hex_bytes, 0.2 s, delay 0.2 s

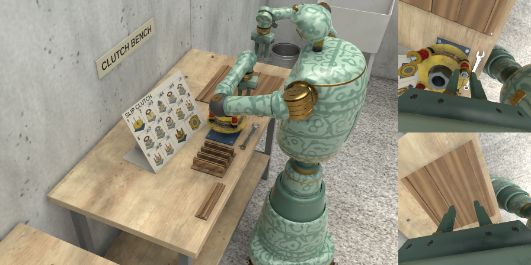R 317 1057 1946, 0 100 0, 81 0 -58, 43. L 202 1113 1615, 0 100 0, 95 0 -32, 25. Base. Camera 1273, 0 63 78, 100 1 0

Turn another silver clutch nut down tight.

8008008008008008009C47FD8047FD8027FE2DDC60800800800
